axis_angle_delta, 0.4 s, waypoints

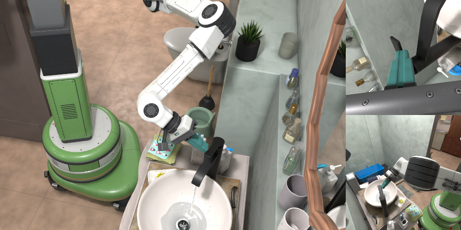R 373 -602 1020, 72 -34 -60, -54 25 -80, 0. Camera 100 -1287 1961, 16 66 -74, 98 -19 4

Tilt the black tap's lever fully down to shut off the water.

position: 0.5 -0.8 1.9; rotation: 0.86 0.31 0.40 0.5; gripper: 0.0
